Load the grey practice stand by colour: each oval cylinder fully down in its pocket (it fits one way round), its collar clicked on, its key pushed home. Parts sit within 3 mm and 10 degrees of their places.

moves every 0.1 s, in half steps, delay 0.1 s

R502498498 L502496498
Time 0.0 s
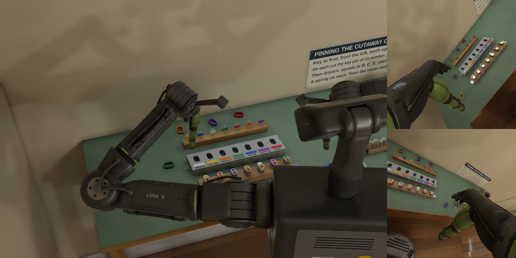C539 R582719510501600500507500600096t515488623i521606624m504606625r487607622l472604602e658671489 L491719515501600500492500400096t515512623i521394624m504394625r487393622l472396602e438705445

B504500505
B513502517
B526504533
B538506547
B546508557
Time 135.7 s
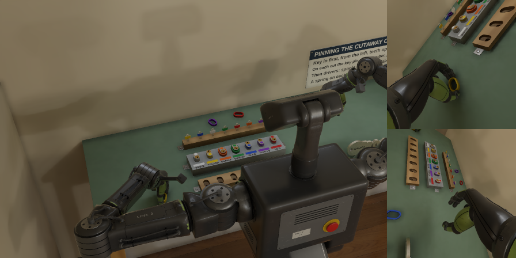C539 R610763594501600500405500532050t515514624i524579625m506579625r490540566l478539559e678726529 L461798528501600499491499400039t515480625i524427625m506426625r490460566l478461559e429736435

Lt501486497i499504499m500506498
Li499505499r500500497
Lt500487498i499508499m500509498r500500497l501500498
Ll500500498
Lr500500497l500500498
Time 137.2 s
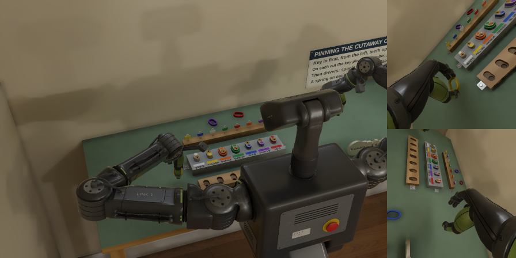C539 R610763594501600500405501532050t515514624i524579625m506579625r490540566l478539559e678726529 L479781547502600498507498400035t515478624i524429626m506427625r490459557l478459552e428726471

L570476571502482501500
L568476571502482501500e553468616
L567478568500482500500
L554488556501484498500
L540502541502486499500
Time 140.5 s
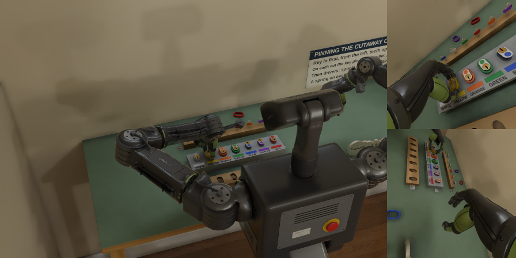C539 R610763594501600500405500532050t515514624i524579625m506579625r490540566l478539559e678726529 L503789572504600498530497405035t515478624i524428625m506427625r490457556l478458551e445726507

Lt500504500i500496500m500496500
Lt500505500i500493500m500494500r500501502l500501501
Lt500505500m500495500r500502504l501503503
Lt500503500m500499500r500501503l500501504
Li499500500r500501506l501501506
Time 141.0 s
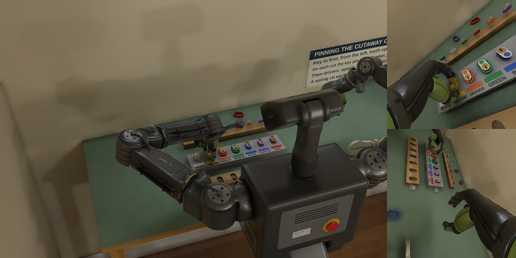C539 R610763594501600500405500532050t515514624i524579625m506579625r490540566l478539559e678726529 L503789572504600498529497404048t515484624i524422626m506420625r490459559l478460553e445726507

L499488498
L499470498r500501505l501501504
L499466498500514500500t500488500i500512500m500511500
L499480498500542500500i500512500m500512500r500500502
L497494497500566500500t500488500i500513500m500512500l500500501
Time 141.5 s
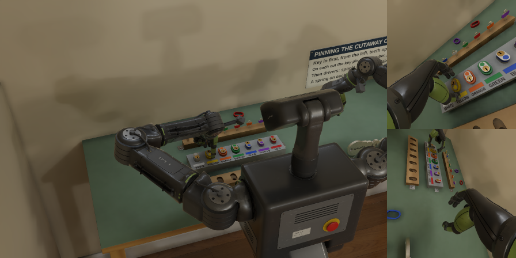C539 R610763594501600500405500532050t515514624i524579625m506579625r490540566l478539559e678726529 L503785572503600498521497402037t515479624i524428626m506427625r490460565l479461559e443724504

L497498497502578501500t500491500m500505500e474502463
L497498497502582501500t500497500i500505500m500505500
L499496498502578501500t500497500m500504500
L499498498502576499500t500497499i500503499m500503499r500500499l500500499
L496498499502576499500t500500499i500501500m500501500r500501500l501500500
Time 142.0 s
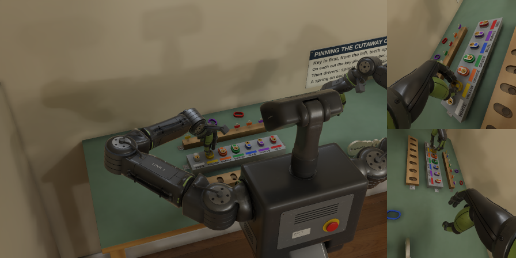C539 R610763594501600500405500532050t515514624i524579625m506579625r490540566l478539559e678726529 L503784572501600497452498412016t515469624i524438626m506438625r490460566l479461560e438726497

L497498497502576501500t500499500i500499500e503548511
L499498496502574501500i500499500r500500501
L499500496500568500500
L499498498500554500500
L501498498502536501500
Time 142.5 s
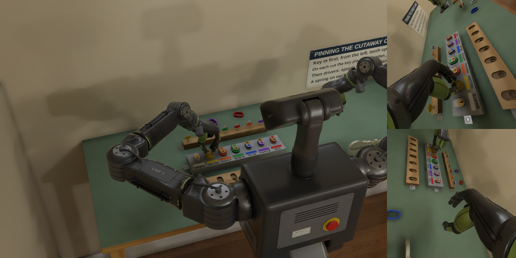C539 R610763594501600500405501532050t515514624i524579625m506579625r490540566l478539559e678725529 L503784572501600498408500461014t515468624i524439625m506438625r490460566l479461560e441735502

L499498498502518501500
L499498498
hold
hold
hold
L499504498499502502500
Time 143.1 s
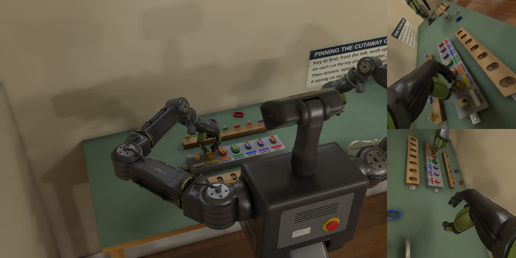C539 R610763594501600500405500532050t515514624i524579625m506579625r490540566l478539559e678725529 L503784572500600499404500472014t515468624i524439625m506438625r490460566l479461560e442736503

L501510498
L501514498501500498500
L499514498501500496500
L497514497502500494500
L497516497502500492500
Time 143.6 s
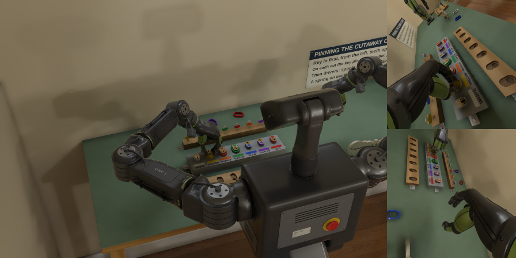C539 R610763594501600500405500532050t515514624i524579625m506579625r490540566l478539559e678725529 L503787572502600500404502473014t515468624i524439625m506438625r490460566l479461560e442738503

L497524497502500492500
L497530497502500494500
L497538497500500494500
L497544497498500493500
Lt500494499i500502500m500500501r500500499
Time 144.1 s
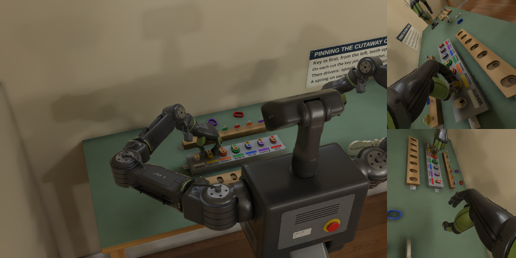C539 R610763594500600501405500532050t515514624i524579625m506579625r490540566l478539559e678725529 L503787572509600503404510472015t515469624i524438625m506439624r490460566l479461560e441741501

Lt501487497i499506498m500504499r500500497l500500498
Lt502478493i498511496m499509497l500500497
Lt503474490i498513495m499511495r500500497
R499502502t500503500i500497500m500497500 L499540498t502481494i499509497m500508497
R510508488500496500500t501512499i500494500m500494499r500500499l501500499 L499520498t501494498i500503499m500502499r500500501l500500501e500502500
